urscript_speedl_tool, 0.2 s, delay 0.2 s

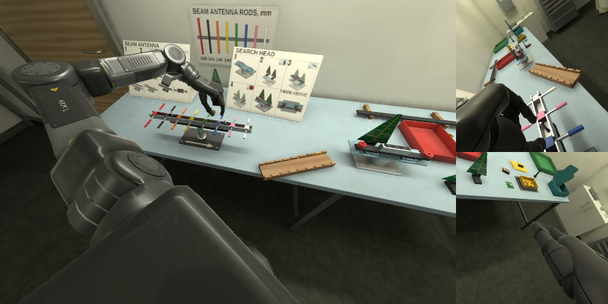R 545 220 -208, -1 99 -10, 93 5 38, 30, tips 56 104 75, 27 143 97, 4 153 102, -18 144 97, -40 123 85. L -52 370 486, 20 97 -11, -95 22 23, 13, tips 15 -27 124, 15 -66 125, 7 -44 65, -10 -42 58, -22 -41 53. Base. Head 45 50. Camera 542, -2 79 62, 100 2 0

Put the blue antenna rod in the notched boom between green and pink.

speedl(in_tool([0.000, 0.000, 0.000, 0.00, 0.00, 0.00]), a=5) # right
rq_move(177) # right
set_thumb([0.000, 0.000, 0.000]) # right
set_index([0.000, 0.000, 0.000]) # right
set_middle([0.000, 0.000, 0.000]) # right
set_ring([0.000, 0.000, 0.000]) # right
set_little([0.000, 0.000, 0.000]) # right
speedl(in_tool([0.069, -0.177, 0.042, -0.15, -0.06, -0.24]), a=5) # left
rq_move(223) # left
set_thumb([0.000, 0.000, 0.000]) # left
set_index([0.000, 0.000, 0.000]) # left
set_middle([-0.003, -0.002, 0.008]) # left
set_ring([0.000, -0.003, 0.011]) # left
set_little([0.000, 0.000, 0.006]) # left
set_base([0.000, 0.000, 0.00])
set_head([0.00, 0.00])
